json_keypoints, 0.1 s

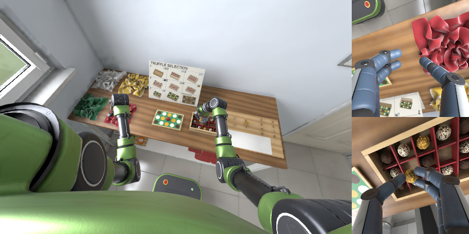R 579 -54 878, -1 -3 -100, -27 -96 4, 14, tips 0 -16 145, 12 15 146, -12 14 146. L 452 451 942, 0 0 -100, 39 92 0, 32, tips 0 25 145, 12 -24 146, -12 -24 147. Base. Camera 98 17 1709, 48 11 -87, 23 -97 0
{"right": {"points": [580.3, -49.7, 998.2, 583.8, -37.7, 877.6, 574.8, -70.1, 878.8], "thumb": [0.0, -16.2, 144.8], "index": [11.5, 15.0, 146.1], "middle": [-11.5, 14.0, 146.4]}, "left": {"points": [452.2, 451.1, 1062.0, 462.3, 474.8, 942.0, 442.4, 427.3, 942.0], "thumb": [0.0, 25.0, 145.3], "index": [11.5, -23.6, 146.2], "middle": [-11.5, -23.7, 146.6]}, "base": [0.0, 0.0, 0.000]}

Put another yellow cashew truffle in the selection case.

{"right": {"points": [580.3, -50.3, 990.4, 582.3, -44.6, 870.1, 576.8, -64.3, 870.9], "thumb": [0.0, -9.2, 142.5], "index": [11.5, 9.8, 144.1], "middle": [-11.5, 6.3, 143.5]}, "left": {"points": [452.3, 451.2, 1062.0, 462.5, 475.0, 942.0, 442.4, 427.2, 942.0], "thumb": [0.0, 25.2, 145.3], "index": [11.5, -23.0, 146.2], "middle": [-11.5, -24.1, 146.7]}, "base": [-0.1, 0.1, 0.000]}
